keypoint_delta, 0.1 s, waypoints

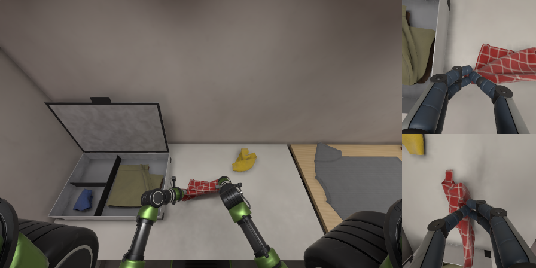R 116 854 272, 1 99 14, 15 13 -98, 0, tips 0 -6 146, 12 4 148, -12 5 148. L -127 854 268, 0 90 43, 100 0 0, 0, tips 0 8 145, 12 -3 146, -12 -3 146. Base. Head 0 52. Camera 1012, 0 79 62, 100 0 0

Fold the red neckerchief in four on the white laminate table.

R492521480498500499500500499t500515493i500488494m500487494 L491520478500498504500498504t500486494i500509495m500508496 B500500500
